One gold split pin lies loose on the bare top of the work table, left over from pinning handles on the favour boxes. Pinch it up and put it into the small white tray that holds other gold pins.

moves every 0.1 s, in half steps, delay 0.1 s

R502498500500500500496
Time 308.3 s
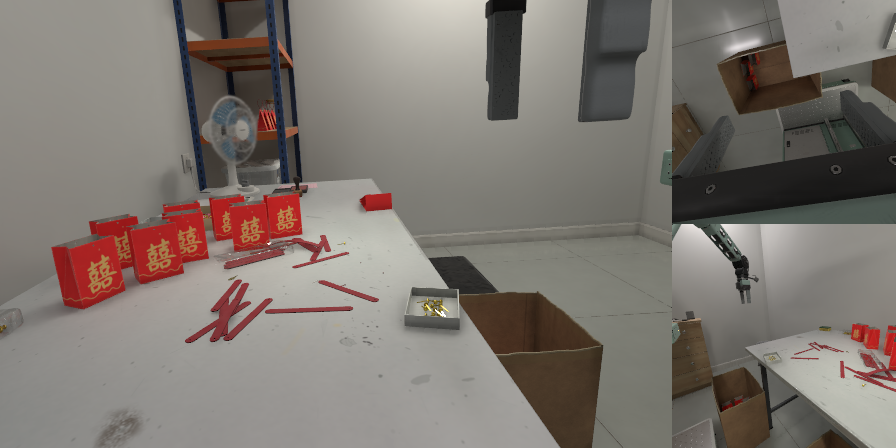C514 R536502320500600500499500600110e600410366

R499504512
R496510535500500500489
R489518562
R485526580500500500492
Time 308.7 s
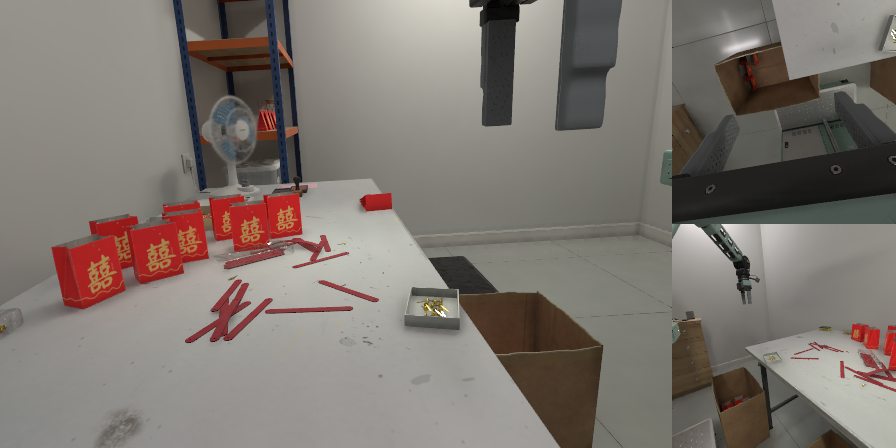C514 R535504325500600500498500600099e600410367

R481532597
R482534605500500500492
R481534609
R481534609500500500492
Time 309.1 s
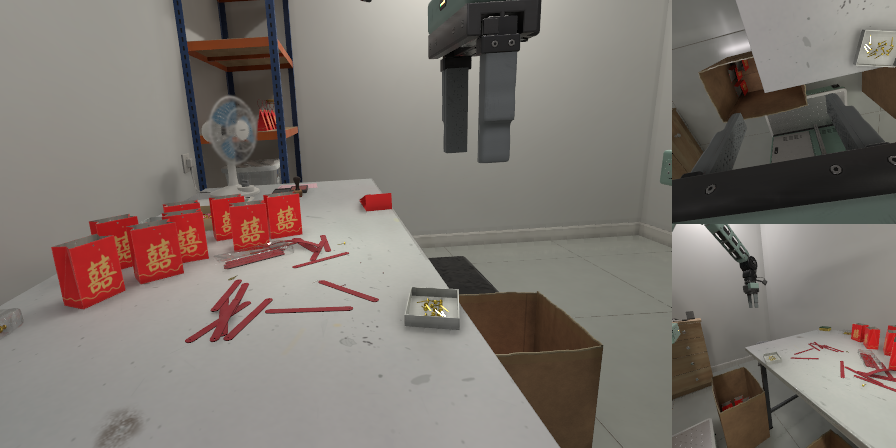C514 R532511344500600500498500600083e599409374

R481534609
R479536609500500502492
R479536609
R479536611502500500493
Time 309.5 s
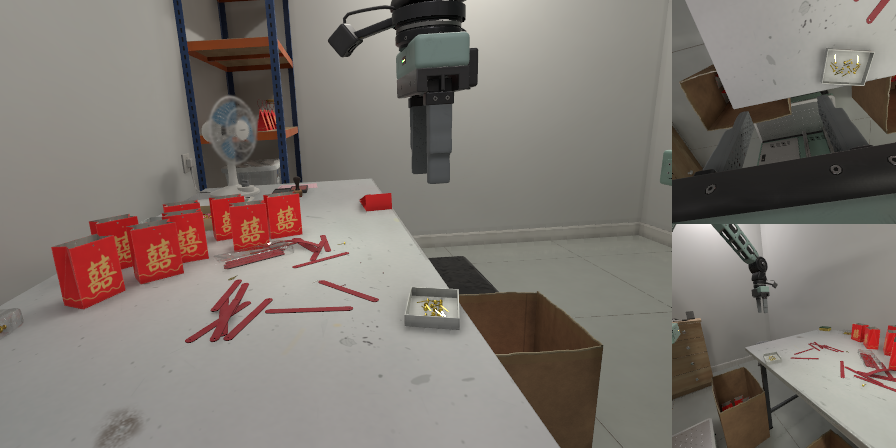C514 R527518367500600499498501600067e596410382

R481534609
R481536609
R481536609
R481536609
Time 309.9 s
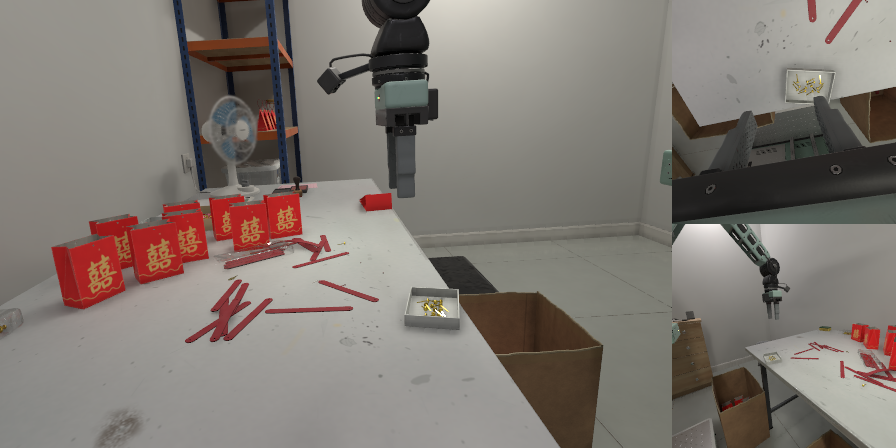C514 R523527392501600500498500600060e589415393

R479534609
R479534611
R481536611
R481536607
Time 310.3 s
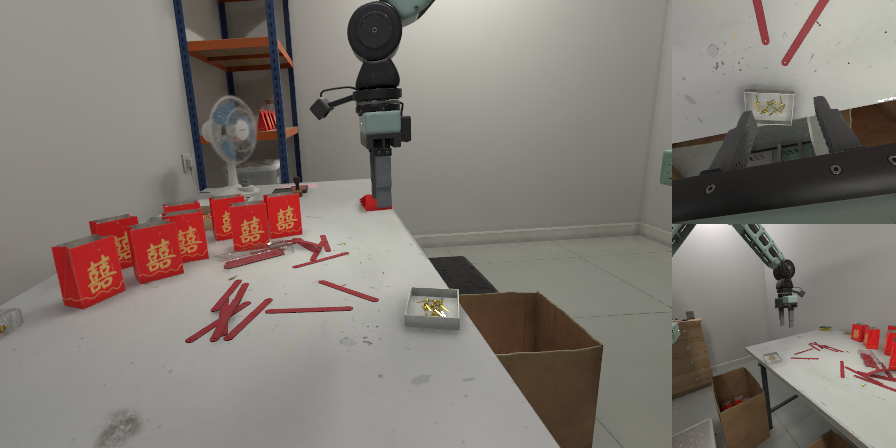C514 R519533412501600500498500600060e585419401

R481536609
R481536609
R481536611
R479536611500500502500
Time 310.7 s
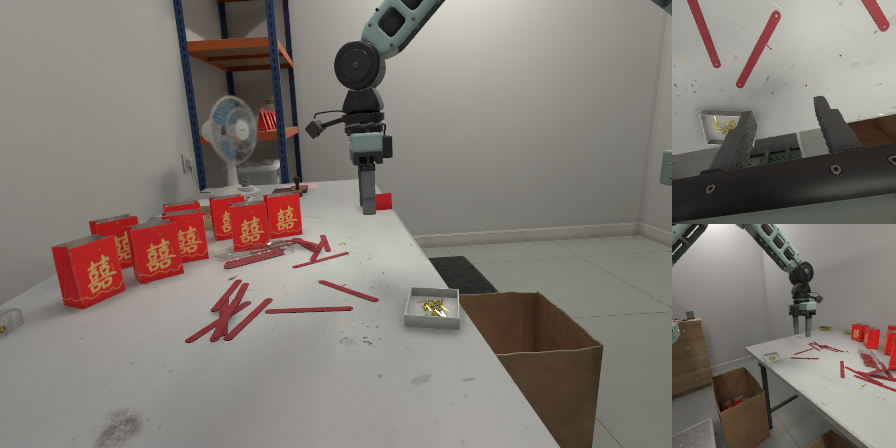C514 R515542436501600500498500600060e578430415

R480532601
R484526588
R488520568
R492514547
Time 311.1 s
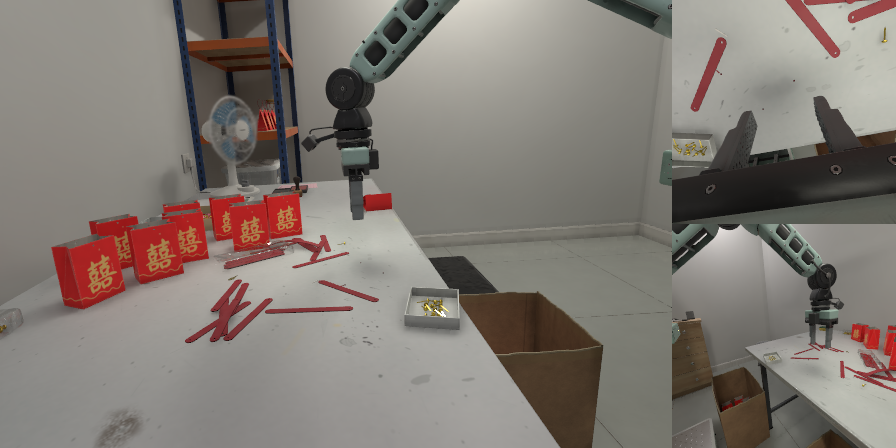C514 R511548453500600500498500600060e576439424

R495508527
hold
R502498502
hold
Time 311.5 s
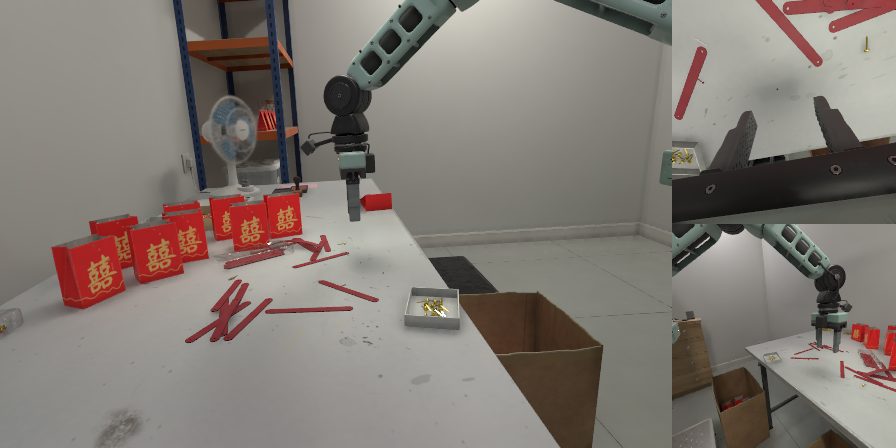C514 R510550459500600500498500600060e574443428

hold
hold
R502496498
R502494498
R503494496
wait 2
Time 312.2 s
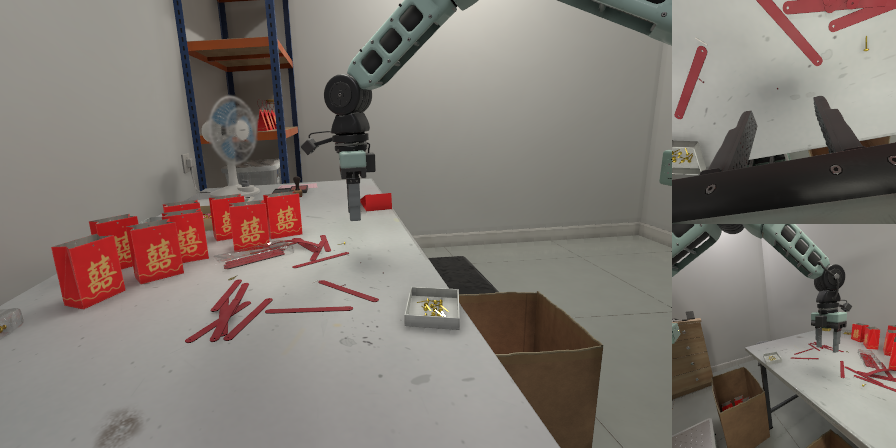C514 R511549458500600500498500600060e575443428

hold
R496506519500502500479
R493518541500504500462
R490532564500504500500
R485538574500504500500
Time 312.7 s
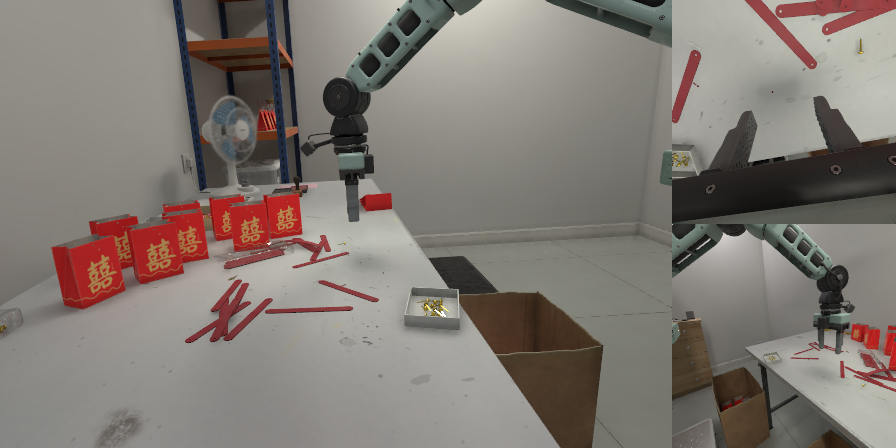C514 R510551462500600500500500600060e574446430

R482544585500506500500
R482544587
R485538574502504502500
R489530560502504502500
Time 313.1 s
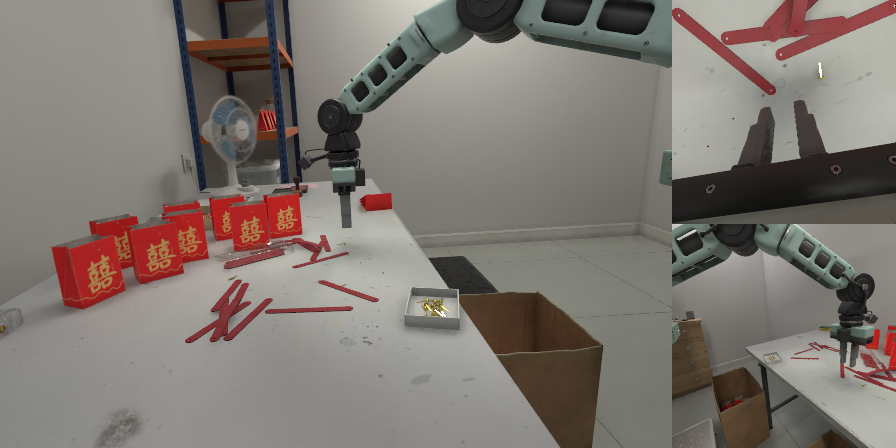C514 R506560479501600499503501600022e571462438

R493520541500504502500
R495512529500504500500
R497502512
R500500502
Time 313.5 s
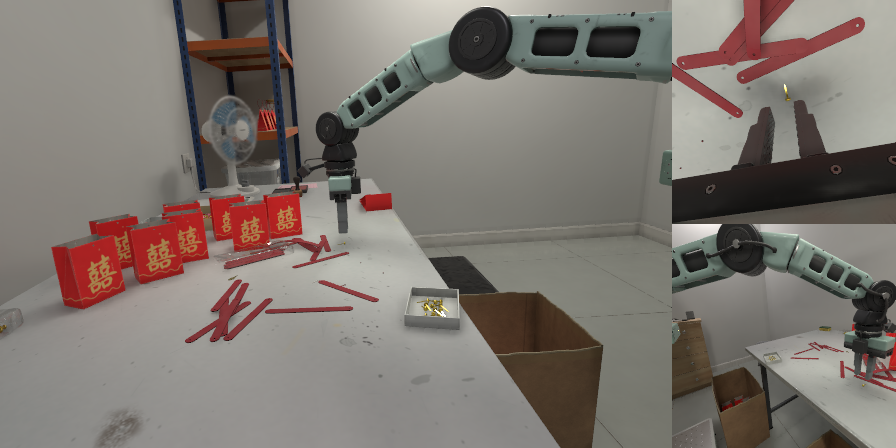C514 R504565488500600499506501600022e570475443

hold
hold
R502510498
R502524498500498502500
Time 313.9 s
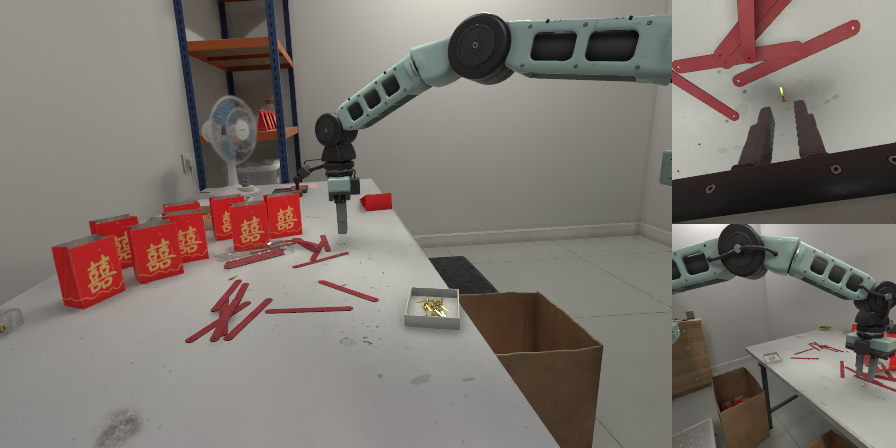C514 R504565489500600500506500600022e570476443

R502532498
R502528500500498500500
R500520500
R502512498
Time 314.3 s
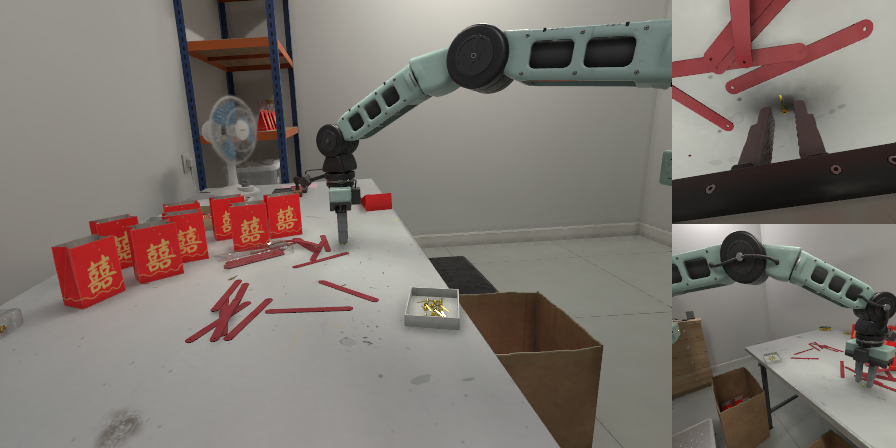C514 R504572489500600500505500600022e569480443

R502504498
hold
hold
R502496498500498500478
hold
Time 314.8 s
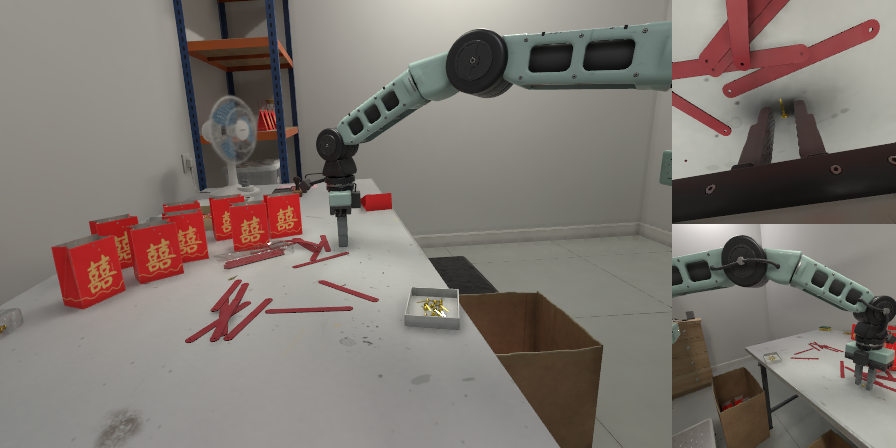C514 R504573489500600500505500600022e569482443

hold
hold
hold
hold
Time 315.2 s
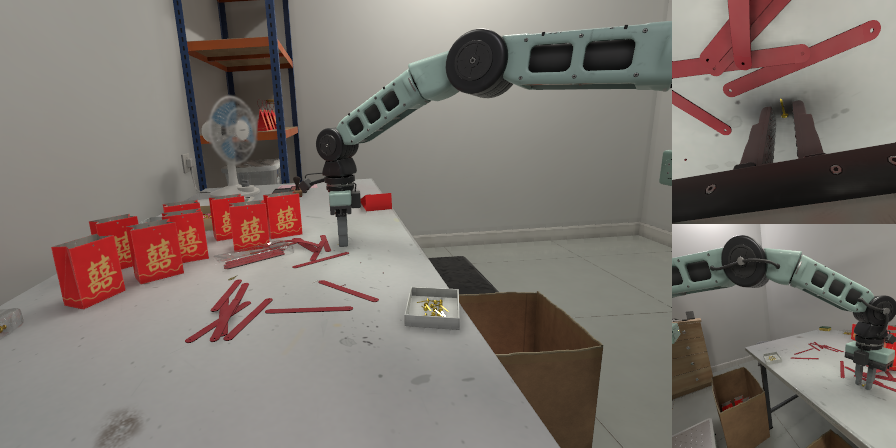C514 R504573489500600500504500600006e569482443

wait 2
R502480498
R503462494
R506442485
R513436470
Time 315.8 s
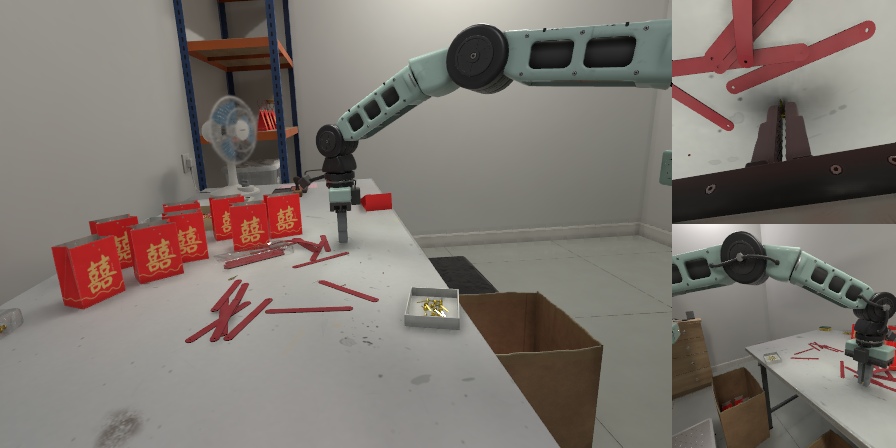C514 R505569488500600500504500600006e569476443

R521444443
R532464416e518394470
R538484397
R540492395500500500500
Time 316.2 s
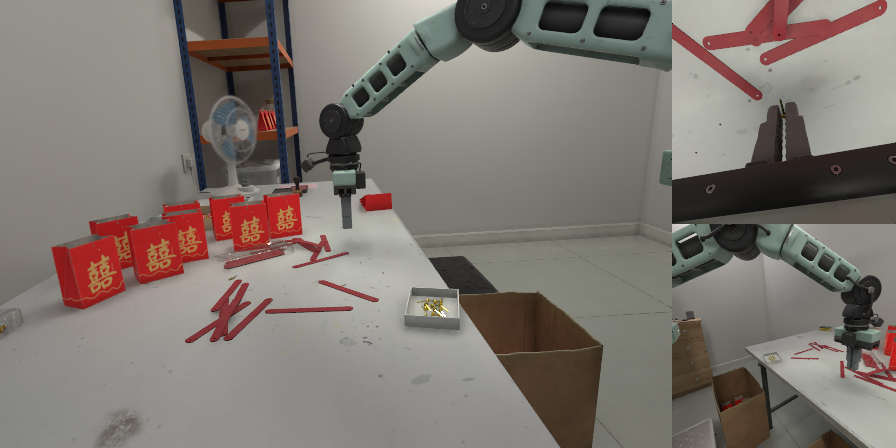C514 R508560478500600500504500600006e572460438

R540498395
R540498395
R538500395
R537498393
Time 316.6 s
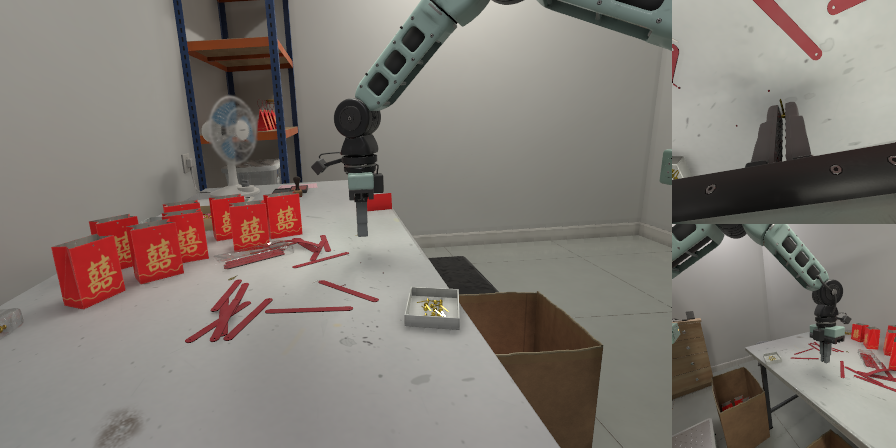C514 R516560455500600500504500600006e574442427

R538498395
R540498395
R540500396
R540500395
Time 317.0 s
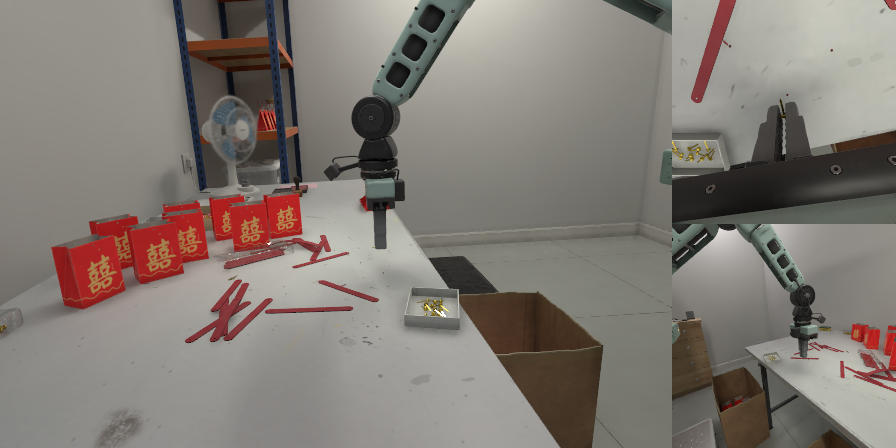C514 R522560436500600500504500600006e575436418

R538500395
R538500399
R533498409
R529498424
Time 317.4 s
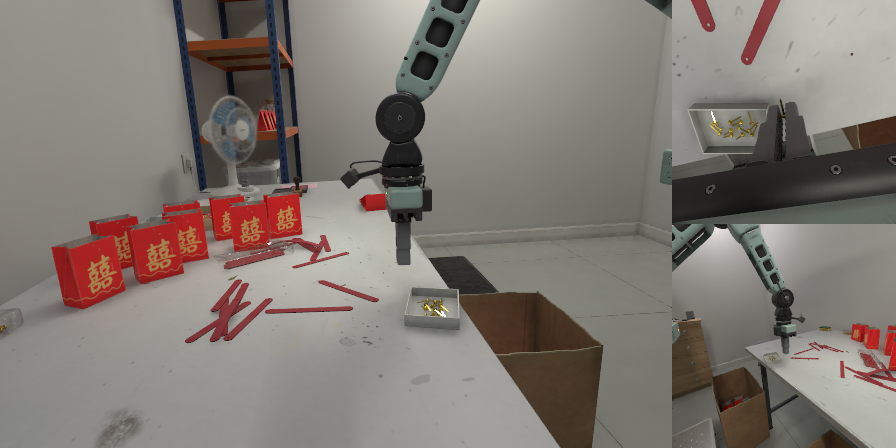C514 R531561413500600500504500600006e575429403

R521498443
R516500462
R508498481
hold
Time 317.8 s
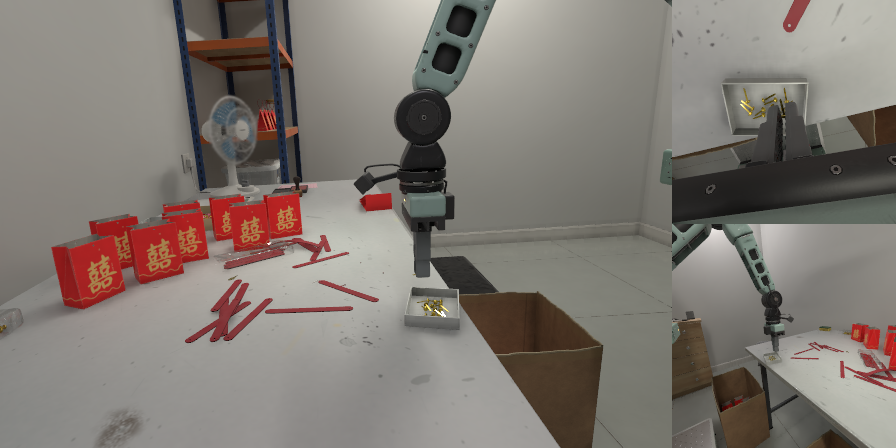C514 R534561403500600500504500600006e575427398

hold
hold
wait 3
R502500502
hold
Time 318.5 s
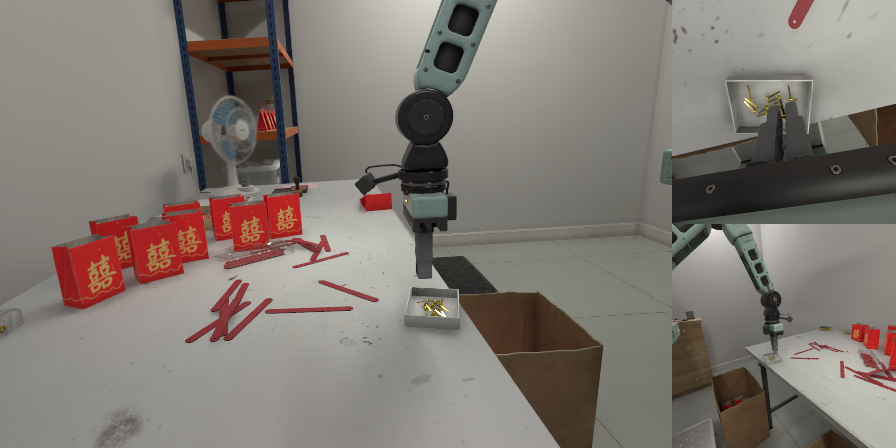C514 R534561402500600500504500600006e575427398

hold
hold
R502514498
R502530496
R502538496
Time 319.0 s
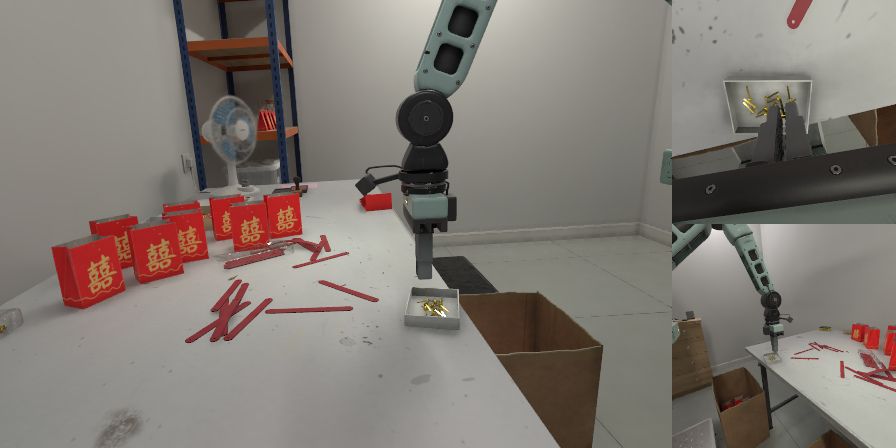C514 R534562403500600500504500600006e575428398

R502534498
R502526500
R502516500500500500510
R502506500500500500508
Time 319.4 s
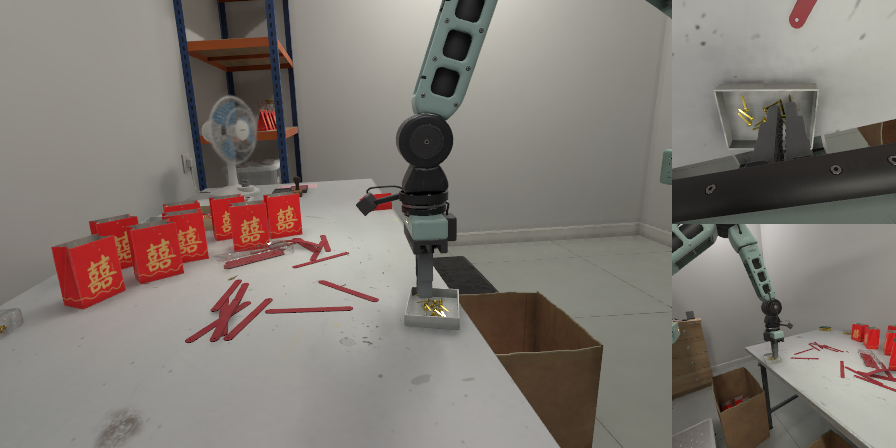C514 R534569402500600500504500600006e570433399

hold
hold
R502498498
hold
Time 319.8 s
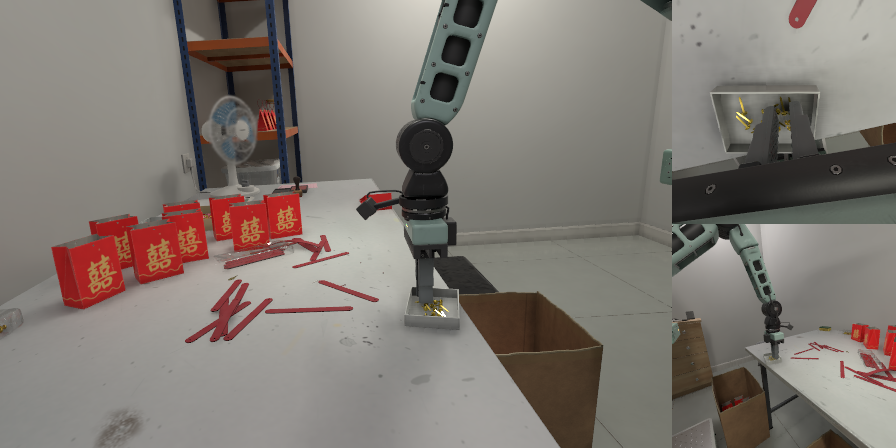C514 R534570402500600500504500600014e570434399

hold
hold
R500482500
R502464500
R504442500
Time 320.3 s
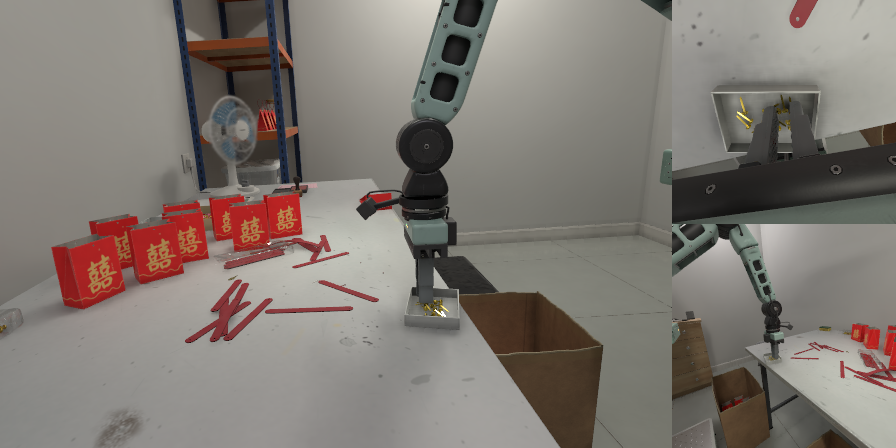C514 R534568402500600500504500600014e571431399

R508428499500500500530
R516420498
R526422499500500500540
R530436498500500500540
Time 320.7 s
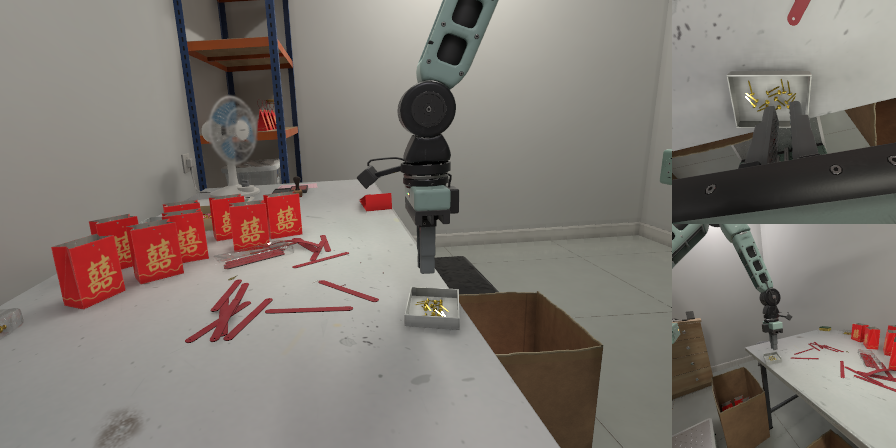C514 R536554402500600500504500600022e582421397

R528452499500500500522
R516474498
R508490499
hold
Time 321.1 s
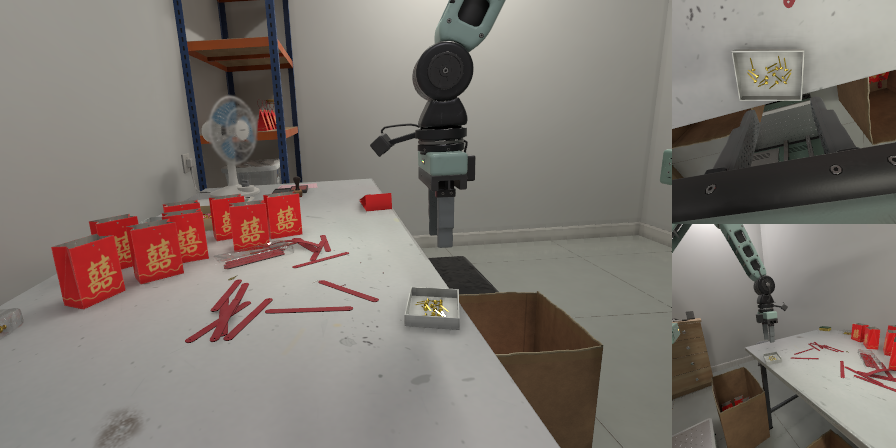C514 R540546402500600500504500600054e587416397

hold
hold
hold
hold
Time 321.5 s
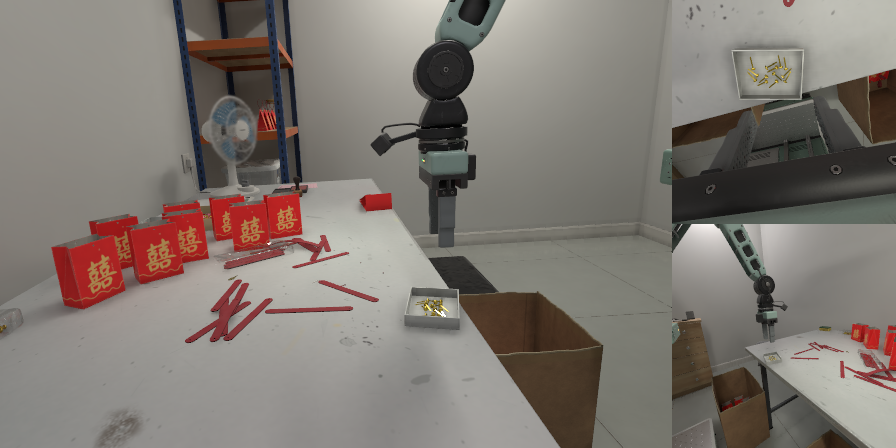C514 R541546402500600500504500600060e587416397

hold
hold
hold
hold
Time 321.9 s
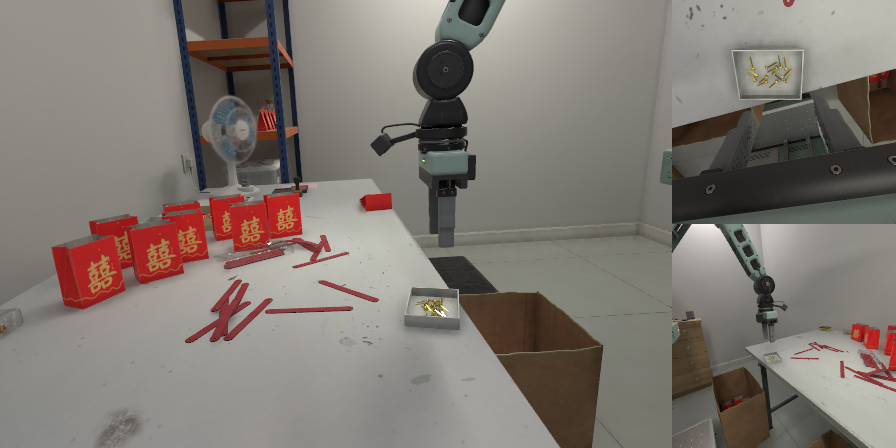C514 R540546402500600500504500600060e587416397

hold
hold
hold
hold
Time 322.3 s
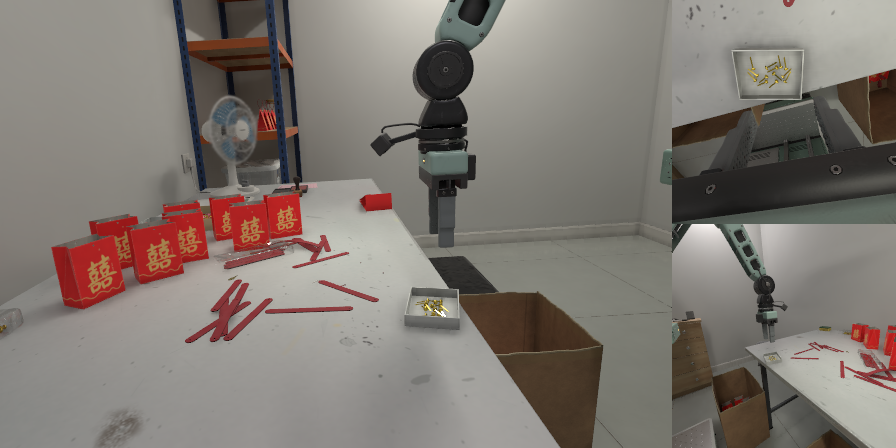C514 R540546402500600500504500600060e587416397

done
